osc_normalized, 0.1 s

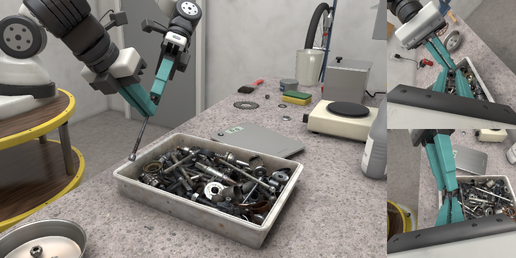R 613 74 170, 15 58 -80, 96 9 25, 6. L 604 115 189, 22 -81 -54, -54 36 -76, 21. Camera 1031 -426 403, -48 78 -40, 85 52 0

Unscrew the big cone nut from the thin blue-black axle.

[0.000, 0.000, 0.000, 0.000, 0.000, 0.000, 0.99, 0.000, 0.002, 0.003, -0.072, 0.268, 0.182, 0.99]
